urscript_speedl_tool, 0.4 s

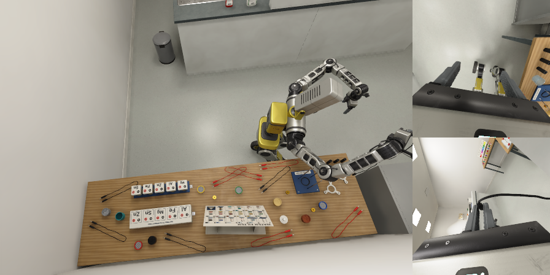R 920 992 453, 83 25 51, 5 86 -50, 11. L 956 1436 887, 0 100 0, -16 0 -99, 90. Base. Camera 2467, -5 91 42, 100 5 0

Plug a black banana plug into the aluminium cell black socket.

speedl(in_tool([-0.161, -0.187, 0.098, 0.28, -0.32, -0.35]), a=5) # right
rq_move(254) # right
speedl(in_tool([0.000, 0.000, 0.000, 0.00, 0.00, 0.00]), a=5) # left
rq_move(46) # left
set_base([0.000, 0.000, 0.000])
